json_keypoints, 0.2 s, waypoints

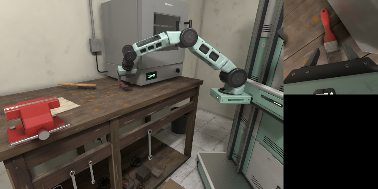R 902 -149 821, 19 -43 -88, -92 -40 0, 75. Camera 748 852 1090, 4 -94 -33, -100 -4 0
{"arm": {"points": [878.9, -96.8, 927.2, 944.9, -129.6, 821.3, 858.3, -167.6, 821.3]}}

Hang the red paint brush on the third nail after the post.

{"arm": {"points": [878.8, -97.0, 913.0, 944.8, -129.9, 807.1, 858.1, -167.9, 807.2]}}
